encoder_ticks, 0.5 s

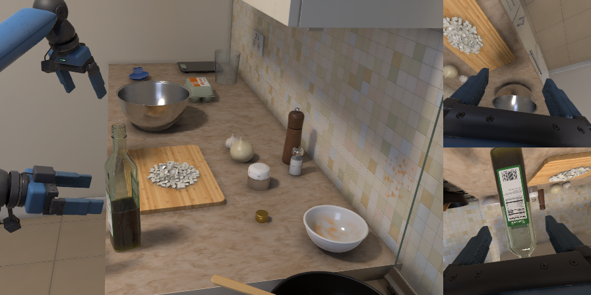R joints -49 6 88 -72 -82 82, 522 -22 149, 82 -48 -30, 51 86 0, 94. L joints 2 48 65 0 -92 6, 759 241 251, 35 1 -93, -13 99 -4, 94. Torso joints 820. Camera 14 -631 637, 77 46 -44, 53 -84 5
1486,2121,3050,1231,1119,2986,94,2072,2593,2791,2049,996,2111,94,820

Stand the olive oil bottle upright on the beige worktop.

1436,2117,3119,1227,1050,2940,94,2072,2593,2792,2049,996,2111,94,820
